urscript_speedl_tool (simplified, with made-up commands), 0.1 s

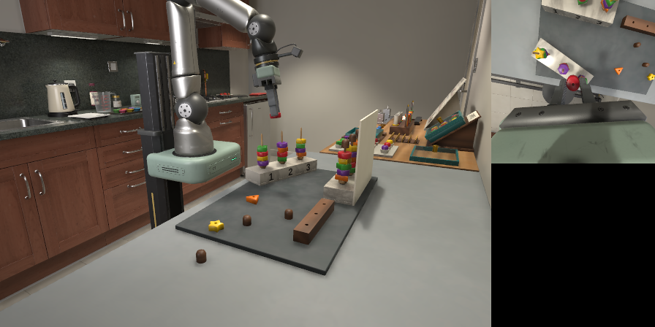R 82 107 887, 16 98 -11, -25 -7 -97, 26. Base. Camera 314, 0 28 96, 100 2 0

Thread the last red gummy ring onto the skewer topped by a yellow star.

speedl(in_tool([0.154, -0.159, -0.055, 0.12, -0.35, -0.02]), a=5)
rq_move(199)
set_base([0.000, 0.000, 0.00])
